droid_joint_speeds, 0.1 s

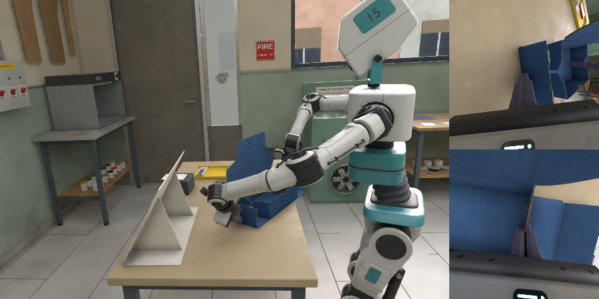R joints 89 8 -115 97 -107 68 106, 432 -6 817, 21 -4 -98, -18 -98 0, 3. L joints 59 60 -80 62 -47 69 -24, 495 333 827, 8 -70 -71, -14 -71 69, 0. Torso joints 386. Base. Camera -13 1341 1427, 46 -85 -27, -88 -47 -5

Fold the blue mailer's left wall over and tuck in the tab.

[0.00, 0.00, 0.00, 0.00, 0.00, 0.00, 0.00, 1.00, 0.03, 0.06, 0.03, 0.13, 0.04, 0.02, 0.09, 1.00, 0.000, 0.000, 0.000, 0.00]
